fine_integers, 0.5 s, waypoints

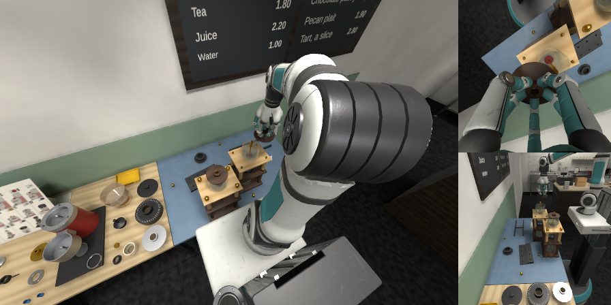R 397 -207 479, 0 0 -100, 100 9 0, 24, tips 0 -20 145, 19 -6 145, 12 16 145, -12 16 145, -20 -7 146. Base. Head -25 52. Camera 9 154 972, 56 -26 -79, -42 -91 0
39716,-20690,47938,21199,23142,-43,2365,0,-1988,14496,1925,-572,14533,1238,1558,14542,-1193,1567,14495,-1989,-653,14582,0,0,0,-4361,9068

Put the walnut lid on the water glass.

41424,-15902,46829,21231,23183,58,876,0,-788,13896,125,-273,13533,-62,258,13542,-92,268,13595,-89,-53,13482,-6,-18,1,-4359,9066
